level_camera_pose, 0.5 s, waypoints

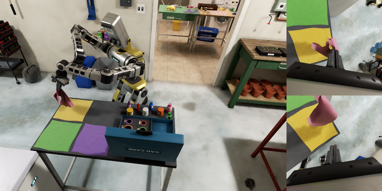R -517 809 1138, -39 92 -3, -84 -34 42, 0. L -587 809 997, -39 92 -4, -84 -34 42, 2. Base. Camera 1040, 2 65 76, 100 -4 0
R371702534461592497416466542000 L353702499461592496416466542002 B500500500

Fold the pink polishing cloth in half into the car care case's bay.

R371702534461592497416466542005 L353702499461592496416466542000
